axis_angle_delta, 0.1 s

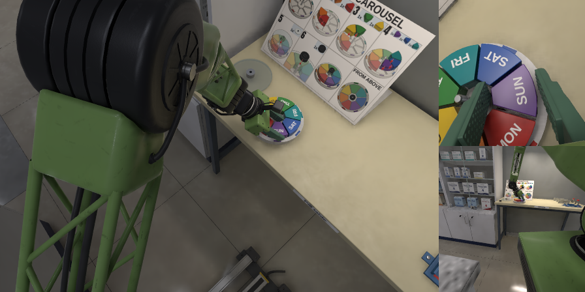R 916 29 837, 33 -59 -74, -88 -48 0, 54. Base. Camera 469 -68 1596, 36 26 -90, 53 -84 -3

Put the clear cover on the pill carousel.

position: 0.0 0.0 0.6; rotation: 0.70 -0.65 0.31 0.1
base: 0.0 0.0 0.0
